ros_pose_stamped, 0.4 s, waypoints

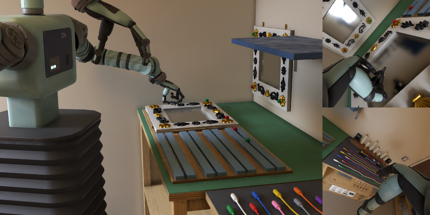R 397 -394 395, 0 0 -100, 100 0 0, 81, tips 13 -10 103, 18 89 104, 3 90 105. L 317 571 67, 2 0 -100, -94 -34 -1, 18, tips 13 -18 91, 14 -60 91, 5 -37 53. Base. Camera 638 -1148 495, -21 95 -24, 98 21 -3
right_pose: {position: {x: 0.3969, y: -0.3941, z: 0.3947}, orientation: {x: 0.708, y: 0.706, z: 0.002, w: 0.000}}
right_gripper: {position: 0.0806}
right_thumb: {thumb_x: 0.0126, thumb_y: -0.0103, thumb_z: 0.1033}
right_index: {index_x: 0.0178, index_y: 0.0890, index_z: 0.1043}
right_middle: {middle_x: 0.0034, middle_y: 0.0896, middle_z: 0.1053}
left_pose: {position: {x: 0.3167, y: 0.5710, z: 0.0666}, orientation: {x: -0.820, y: 0.573, z: -0.006, w: 0.005}}
left_gripper: {position: 0.0181}
left_thumb: {thumb_x: 0.0133, thumb_y: -0.0179, thumb_z: 0.0909}
left_index: {index_x: 0.0139, index_y: -0.0598, index_z: 0.0912}
left_middle: {middle_x: 0.0054, middle_y: -0.0375, middle_z: 0.0534}
base: {forward: 0.0000, left: 0.0000, turn_left: 0.000}

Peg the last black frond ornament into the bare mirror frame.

right_pose: {position: {x: 0.3976, y: -0.3937, z: 0.3944}, orientation: {x: 0.708, y: 0.707, z: 0.001, w: 0.000}}
left_pose: {position: {x: 0.2881, y: 0.6441, z: 0.0648}, orientation: {x: -0.985, y: 0.171, z: 0.000, w: 0.009}}
left_gripper: {position: 0.0030}
left_thumb: {thumb_x: 0.0137, thumb_y: -0.0247, thumb_z: 0.0890}
left_index: {index_x: 0.0150, index_y: -0.0531, index_z: 0.0886}
left_middle: {middle_x: 0.0054, middle_y: -0.0375, middle_z: 0.0533}
base: {forward: -0.0002, left: -0.0007, turn_left: -0.001}
